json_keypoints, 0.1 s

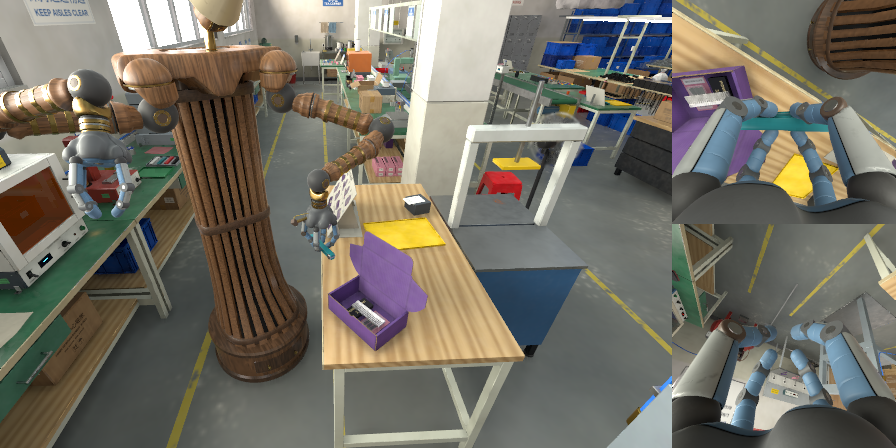R 550 -470 631, 44 -22 -87, 67 72 17, 37, tips 0 -28 179, 28 -1 179, 0 28 178, -28 0 179. L 503 152 239, -1 0 -100, -72 -70 0, 33, tips 0 25 179, 27 0 178, -2 -28 178, -29 -1 178. Base. Camera 1403 -408 1019, -69 48 -54, 58 82 0
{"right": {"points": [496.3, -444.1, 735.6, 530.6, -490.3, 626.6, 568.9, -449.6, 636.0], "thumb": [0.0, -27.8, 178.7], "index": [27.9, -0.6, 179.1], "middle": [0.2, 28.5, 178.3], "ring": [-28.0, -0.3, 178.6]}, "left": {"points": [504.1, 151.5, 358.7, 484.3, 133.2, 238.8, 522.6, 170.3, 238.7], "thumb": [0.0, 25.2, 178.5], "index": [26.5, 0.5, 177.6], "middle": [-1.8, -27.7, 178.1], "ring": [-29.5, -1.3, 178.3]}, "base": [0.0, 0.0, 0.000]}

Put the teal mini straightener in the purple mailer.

{"right": {"points": [496.1, -444.9, 735.2, 530.5, -491.3, 626.3, 568.8, -450.3, 635.8], "index": [27.8, -0.5, 179.1], "middle": [0.3, 28.4, 178.3], "ring": [-28.0, -0.4, 178.6]}, "left": {"points": [553.0, 134.5, 359.1, 539.7, 120.0, 239.2, 566.4, 147.4, 239.0], "thumb": [-2.0, 13.2, 172.5], "index": [15.3, -8.6, 172.2], "middle": [6.7, -10.7, 169.1], "ring": [-11.6, 8.6, 169.3]}, "base": [0.0, -0.1, 0.000]}
